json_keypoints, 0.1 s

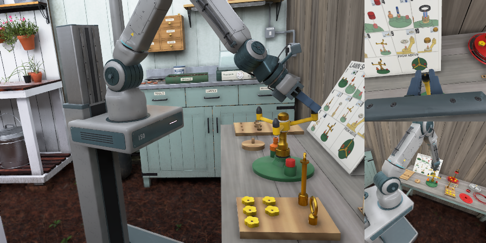R 695 50 177, 70 30 -65, 39 -92 0, 15. Base. Camera 811 -814 365, -52 82 -25, 85 52 -7
{"arm": {"points": [611.1, 14.1, 255.4, 688.0, 65.7, 177.1, 701.7, 33.6, 177.2]}, "base": [0.0, 0.0, 0.000]}

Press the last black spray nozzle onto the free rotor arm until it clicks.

{"arm": {"points": [609.1, 13.0, 245.9, 691.2, 59.5, 171.1, 699.0, 41.1, 171.0]}}
